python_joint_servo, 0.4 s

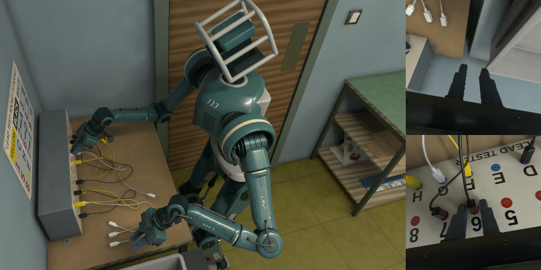R joints 30 10 -21 91 5 -77 21, 616 -173 138, 66 0 -75, 0 100 0, 22. L joints -2 52 -7 128 30 -71 36, 454 318 162, 68 0 -73, 0 100 0, 22. Torso joints 461. Base. Camera 482 843 1176, -28 -65 -70, -94 32 8
right.servo_j([0.526, 0.173, -0.360, 1.593, 0.092, -1.348, 0.366])
right.gripper.move(0.022)
left.servo_j([-0.028, 0.912, -0.131, 2.237, 0.523, -1.231, 0.623])
left.gripper.move(0.022)
torso.move(0.461)
base.move(0.000, 0.000, 0.000)

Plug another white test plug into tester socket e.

right.servo_j([0.536, 0.179, -0.352, 1.657, 0.102, -1.422, 0.365])
left.servo_j([-0.029, 0.912, -0.130, 2.237, 0.523, -1.231, 0.623])
